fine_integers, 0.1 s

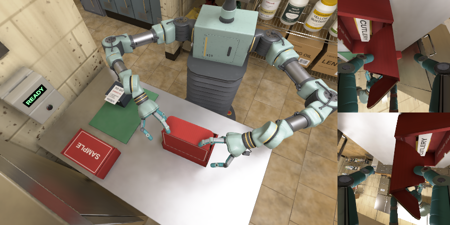R 586 -147 209, 46 66 -59, -67 70 25, 99, tips 0 -58 147, 50 29 146, -50 29 146. L 613 71 211, 28 -75 -59, 83 51 -25, 99, tips 0 58 146, 49 -29 146, -50 -29 147. Base. Camera 877 39 985, -44 -21 -88, -32 95 -7
58642,-14729,20945,-7261,21836,6944,9943,0,-5798,14667,4961,2910,14616,-4983,2899,14631,61305,7147,21050,10174,21072,-8147,9947,0,5799,14631,4938,-2935,14619,-4992,-2906,14676,0,0,0

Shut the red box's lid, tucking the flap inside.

56786,-14382,20473,-7862,20820,6570,9987,0,-5808,14667,4906,3047,14632,-5011,2924,14629,59376,7174,20590,10520,19915,-7848,10010,0,5845,14716,4918,-3073,14588,-4994,-2894,14643,6,-6,-5
